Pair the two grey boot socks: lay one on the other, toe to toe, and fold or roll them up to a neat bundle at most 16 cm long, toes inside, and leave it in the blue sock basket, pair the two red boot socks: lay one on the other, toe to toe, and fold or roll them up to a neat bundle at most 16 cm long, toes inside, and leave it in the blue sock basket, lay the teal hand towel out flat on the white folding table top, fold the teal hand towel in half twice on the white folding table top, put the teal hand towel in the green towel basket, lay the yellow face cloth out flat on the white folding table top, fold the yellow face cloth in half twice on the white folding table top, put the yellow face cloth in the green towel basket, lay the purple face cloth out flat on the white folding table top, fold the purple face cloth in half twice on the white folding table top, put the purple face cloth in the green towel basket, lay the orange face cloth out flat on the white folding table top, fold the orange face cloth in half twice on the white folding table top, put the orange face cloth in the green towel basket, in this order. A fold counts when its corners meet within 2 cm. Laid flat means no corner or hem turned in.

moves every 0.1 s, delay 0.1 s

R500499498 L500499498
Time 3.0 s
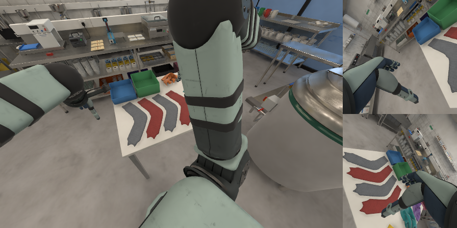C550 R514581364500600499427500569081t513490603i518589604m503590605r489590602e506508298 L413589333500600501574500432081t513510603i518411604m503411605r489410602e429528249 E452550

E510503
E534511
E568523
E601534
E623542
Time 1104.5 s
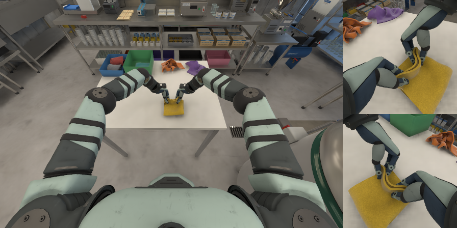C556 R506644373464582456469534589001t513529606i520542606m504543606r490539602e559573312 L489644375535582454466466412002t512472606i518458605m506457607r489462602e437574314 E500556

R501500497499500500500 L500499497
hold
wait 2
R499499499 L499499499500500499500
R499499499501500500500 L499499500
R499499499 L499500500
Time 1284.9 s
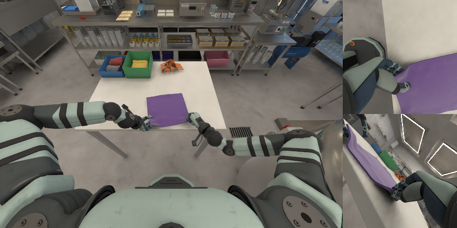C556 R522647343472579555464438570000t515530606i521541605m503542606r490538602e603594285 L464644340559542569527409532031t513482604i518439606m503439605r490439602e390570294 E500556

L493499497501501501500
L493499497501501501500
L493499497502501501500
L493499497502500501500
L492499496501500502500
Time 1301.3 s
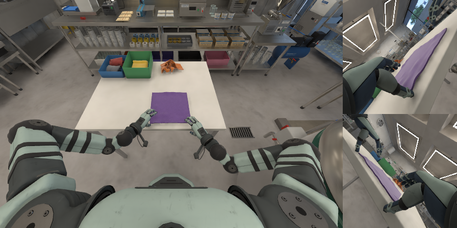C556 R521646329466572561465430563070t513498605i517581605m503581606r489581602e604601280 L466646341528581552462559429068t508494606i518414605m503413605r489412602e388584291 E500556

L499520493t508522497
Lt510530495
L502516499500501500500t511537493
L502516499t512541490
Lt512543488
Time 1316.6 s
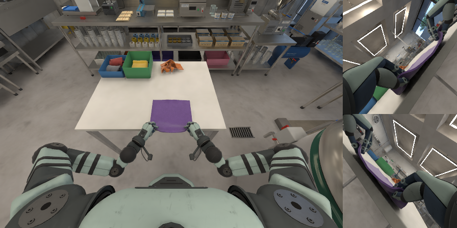C556 R518644328467572562470430565000t512529605i522539605m503540606r489538603e601608278 L472644329534571561469570436000t514471605i522459605m503457607r490461602e388607280 E500556

R499476509488503499500 L501475509488498501500
R498478511486503498500i495491496 L502477511486498502500
R498482512486502498500 L501482511486498502500
R498485512488501499500i496490496 L502486511488498502500
R499488510489501499500i499488495e503448511 L501489510489498502500e500449512
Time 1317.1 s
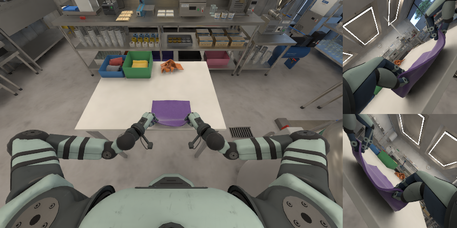C556 R517634334472584546473447580000t511530605i517542605m503540606r489538603e605593283 L473634334529584545471553420000t514471605i522460605m503457607r490461602e384590285 E500556

R501490511489502498500t504522492e495442515 L500491512489498502500e507444515
R502492513489503498500 L498493513489498502500
R503495515488503498500e481452517 L497495514488497503500e520452516
R502495517486502498500e478459516 L498495517486497503500
R502496519484502497500 L498496519484497503500
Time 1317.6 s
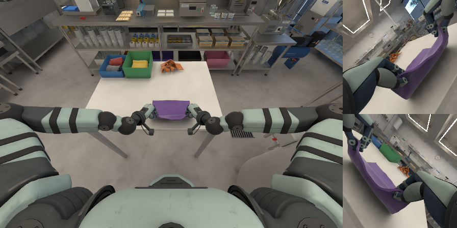C556 R517629341475592531475463590000t510530605i515541605m503540606r489538603e601566290 L473629341525592530473536411000t514471605i522460605m503457607r490461602e389565292 E500556

R502496521483502497500 L499496521483498502500
R501497521484502498500 L499497521484498502500
R501497521485502498500 L499497521485498502500
R501498522485502498500 L500498522485498503500
R501500523485502498500 L500501523485498503500
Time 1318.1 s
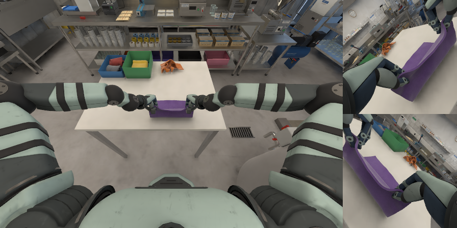C556 R518628351478598504478492597000t510530605i515541605m503540606r489538603e591554296 L473628352522598503475509403000t514471605i522460605m503457607r490461602e399553298 E500556

R501503525484501498500 L501504524485499502500
R501509525485500498500 L501510525485499502500
R500514525486500497500 L500515526485500502500
R501518524486500497500 L500518524485500503500
R501520522487500497500 L500520521486500503500
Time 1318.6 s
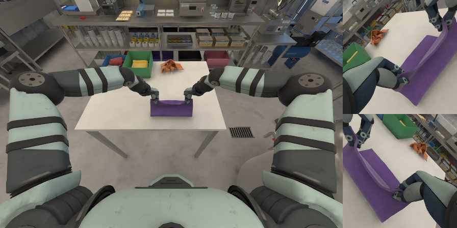C556 R518633364482595476480520596000t510529605i515541605m503540606r489538603e578553304 L473633365518595476477480405000t514471605i522460605m503458607r490461602e413552305 E500556

R501522518488499497500 L501522519488501503500
R501522516490499497500 L500522517490501503500
R501520513493499497500 L500521513493501503500
R500516510496499497500 L500517510t500478492
R500510506499500498500 L500511506499500502500
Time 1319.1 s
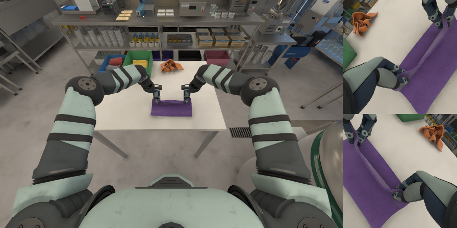C556 R519644372486590458480539590000t510529605i515541605m503540606r489538603e559562311 L473644373512590458478461411000t514471605i522460605m503458607r490461602e433562312 E500556

R500505502 L499505502
R501502499 L500502499
R501500499
hold
hold
R500500499 L499500499
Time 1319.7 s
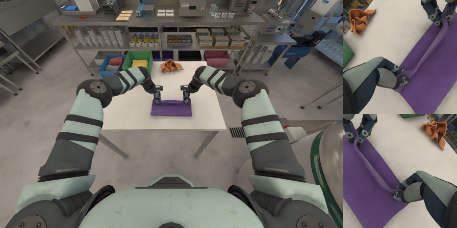C556 R519646374487590458481540590000t510529605i515541605m503540606r489538603e554565312 L473646375511590457478460411000t514471605i522460605m503458607r490461602e438565314 E500556

R500500499500500499500 L499500500
R499500499 L500500501
R499500500 L500500501
L500500500
R500500499 L500500500
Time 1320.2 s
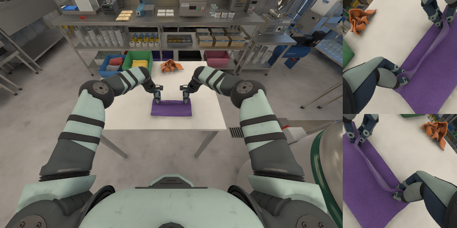C556 R518647374488590457481540590000t510529605i515541605m503540606r489538603e553566312 L473647376511590457478460411000t514471605i522460605m503458607r490461602e439566314 E500556

hold
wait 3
L499499498
R500499497 L499499497
hold
hold
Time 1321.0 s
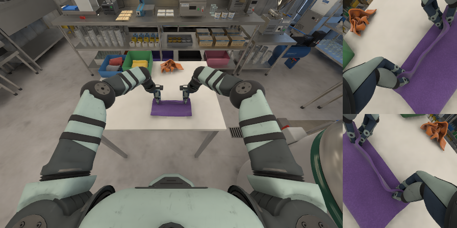C556 R518647374488590458481540590000t510529605i515541605m503540606r489538603e553566312 L473647376511590457478460411000t514471605i522460605m503458607r490461602e439566314 E500556

L499499498
hold
Rt505522492r500501500
Rt504515494i502495498m501499498r499505500 Lt500485495i495506498m500503497r499496500
Rt503503498i502506500m500509499r499513500 Lt499497498i496495500m500492499r500491500
Rt503494499i502513500m500513500r500515501 Lt498506499i497486501m500487499r499484500
Rt502492499i502516500m500516500r500514500 Lt499508499i498485500m501487499r500488500
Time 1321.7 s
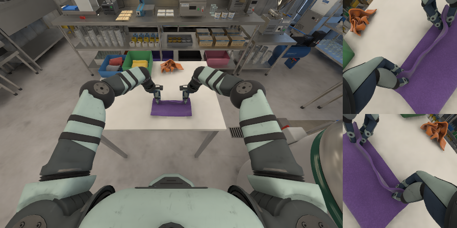C556 R518647374488590458481540590002t511530605i516543605m503544605r489545602e553566312 L473647376511590457478460411003t513471605i519456606m503454606r489456602e439566314 E500556

Rt502491500i502515500r501508499 Lt499509500i498486499r501492500
Rt500496500i501507500m500505500r501505499 Lt500504500i499494499r501495500
Ri500501500 Li500499500m500499500
Rr500501500
hold
hold
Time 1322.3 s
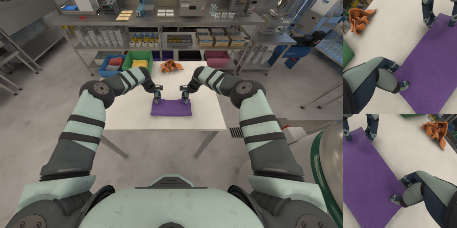C556 R518647374488590458481540590023t513522604i518557605m503557605r490557602e553566312 L473647376511590457478460411023t513478604i518443605m504443605r490443602e439566314 E500556

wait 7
Rt500496500i500504500m500504500r500504500 Lt500503500i500497500m500497500r500496500
Rt500493500i500507500m500507500r500508500 Lt500507500i500493500m500493500r500493500
R500498499t500490500i500510500m500510500r500510500 L500498498t500510500i500490500m500490500r500490500
Rt500489500i500511500m500511500r500511500 Lt500511500i500489500m500489500r500489500
Rt500491500i500509500m500509500r500508500 Lt500509500i500491500m500491500r500491500
Ri500505500 Lm500495500
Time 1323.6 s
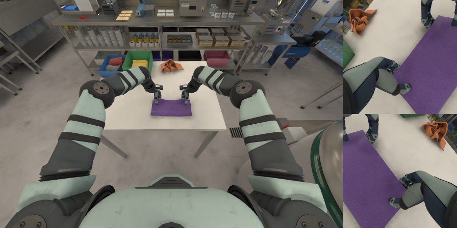C556 R518647375488590458481540590041t512513604i518566605m503567606r489567602e553566312 L473646376511590457478460411041t513487604i518434606m504433605r490434602e439566314 E500556

hold
hold
Lm500499500
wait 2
L500499499m500499500
R501498498 Lm500498500
Lm500499500
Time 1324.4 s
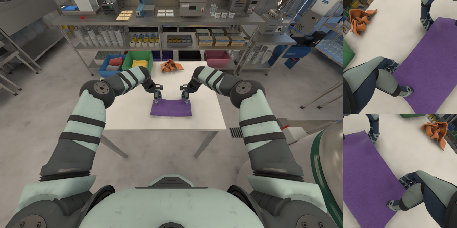C556 R518647375488590458481540590052t512507604i518571605m503572605r489572602e553566313 L473646376511590457478460411052t512493604i518428606m503429605r490428602e439566314 E500556

R500498499 L500498498
R500498499
L499498499
hold
R500498498 L500498498
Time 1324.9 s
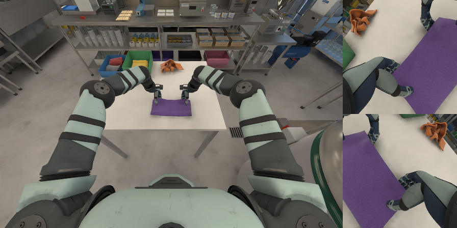C556 R518646375488590458481540590052t512507604i518571605m503572605r489572602e553566312 L473646377511590457478460411052t512493604i518428606m503428605r490428602e439566314 E500556

L500498498
R500498499
hold
hold
hold
R500499499 L500499500
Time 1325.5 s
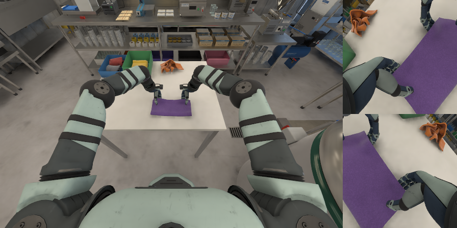C556 R518646375488590458481540590052t512507604i518571605m503572605r489572602e552565312 L473645377511590457478460411052t512493604i518428606m503428605r490428602e440566314 E500556

R500498501 L500498502
R500498502 L500498502
R501498502500499499500 L500498502
R501496501503499499500 L500496501502501501500
R500493499505498499500 L500493499505502501500
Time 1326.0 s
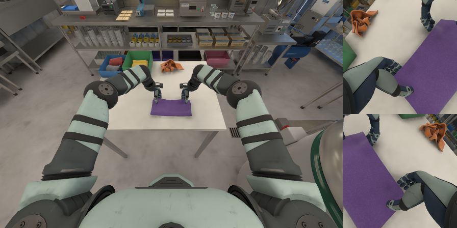C556 R518645376489590457481540590052t512507604i518571605m503572605r489572602e550566313 L473645378511590457478460411052t512493604i518428606m503428605r490428602e442567314 E500556

R501491498506498499500 L500491497507502501500
R501491498507498499500 L500491497507502501500
R501491499507498499500 L500491498507502501500
R501491499507497499500e511496498 L501491499507503501500
R503491496508496500500e517496497 L501491497507505501500e489495498
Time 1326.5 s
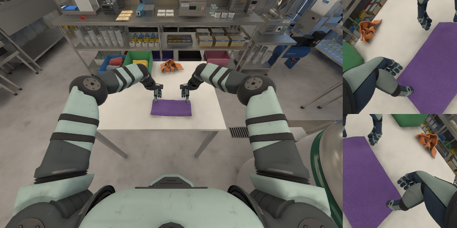C556 R519641377492594468478530593052t512507604i518571605m503572605r489572602e556561312 L473641379508594468475471408052t512493604i518428606m503428605r490428602e436561313 E500556

R504489494509494501500e523494495 L501490495508508501500e486495497
R505488493510493501500 L501489494509509501500
R504489493510494502500 L501490494509509500500
R504489494510494502500 L500490494508509500500
R504490494509494502500 L500491495507509500500
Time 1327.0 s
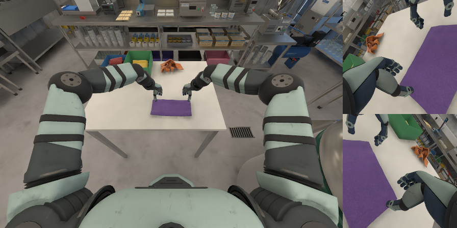C556 R521636375493599484467513594052t512507604i518571605m503572605r489572602e568557308 L474636377503598482462484409052t512493604i518428606m503428605r490428602e428557311 E500556

R503493496506496501500 L500494497505506500500
L500498498
hold
hold
hold
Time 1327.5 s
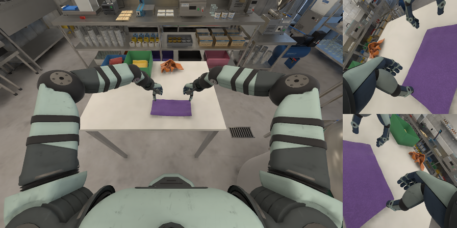C556 R522634375493599491463506593052t512507604i518571605m503572605r489572602e574555306 L474634377502599488456490411052t512493604i518428606m503428605r490428602e424555309 E500556

hold
R500499499 L501499499
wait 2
R499500499
hold
R500499499t500499500i500501500r500501500 Lt500502500i500498500m500499500r500498500
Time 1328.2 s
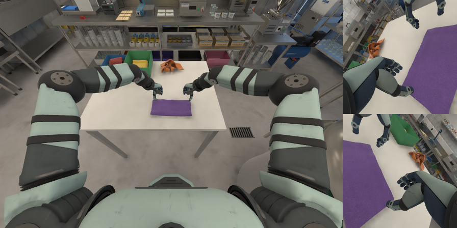C556 R521634375493599491463506593052t512507604i518571605m503572605r489572602e574555306 L474634377502599487456489411052t512493604i518428606m503428605r490428602e424555310 E500556

R502499497501500500500t500498500i500502500m500502500r500502500 L501499498501502500500t500505500i500495500m500495500r500494500
R503498496502500500500 L503499498501504500500t500509500i500492500m500492500r500491500
R505497493504500500500 L506499497502508500500t500510500i500491500m500490500r500490500
R507496490505499499500r500501500 L510499496503512500500
R509496487506499499500 L512498494504515499500
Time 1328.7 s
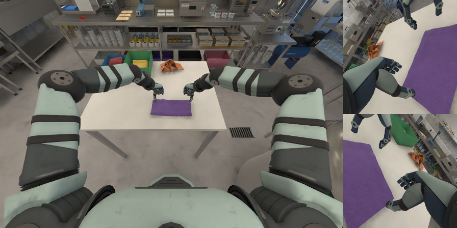C556 R523633374493600494463503593055t512506604i518573605m503574605r489573602e576555305 L476634377501599489451491413068t512501604i518420606m503421605r490420602e424555309 E500556

R509496485507499500500 L513498494504518499500
R509496484508499500500 L512499494504518499500
R508496484508499500500 L513499494505518499500
R508497483508500500500 L513500493505518499500
R507498483507500500500 L512500493504518499500
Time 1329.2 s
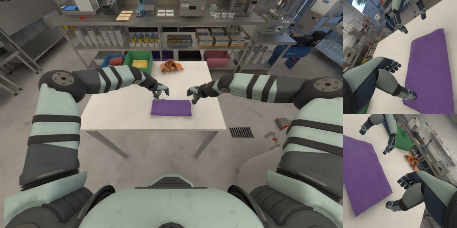C556 R527631367494600507461491592055t512506604i518573605m503574605r489574602e586553299 L482634375500600496427497432075t512505604i518417606m503417605r490416602e424555310 E500556

R506499483507499501500 L512501493502519499500
R506500483507498502500 L512502493501519499500
R506501482506498503500 L513503492500519499500
R506501482506498504500 L513504491500518499500
R506501482506498503500e522516484 L512506492500518499500
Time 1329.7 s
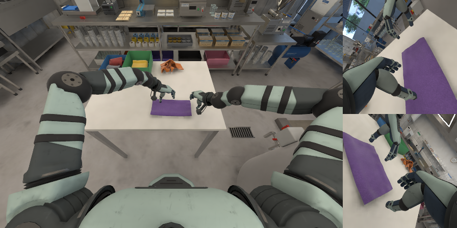C556 R530631359491598520460479589055t512505604i518573605m503574605r489574602e596555292 L489635371501600500408501461075t512505604i518417606m503417605r490416602e428557311 E500556

R505500482507498503500e520516484 L511508492500518499500
R504500482507498503500 L509508493500519499500
R504501480507497504500 L506508494501518499500
R504502479508497504500 L504509496501514499500
R503503477509498505500 L501509498500510499500
